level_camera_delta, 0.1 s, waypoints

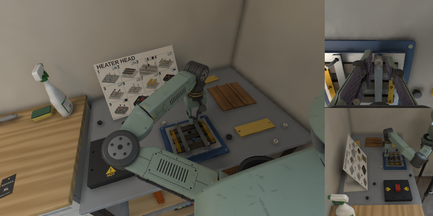R 86 555 491, 0 100 0, 97 0 25, 25. Base. Camera 1459, -8 69 72, 99 11 0

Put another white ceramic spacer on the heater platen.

R501482500500500499500 B500500500
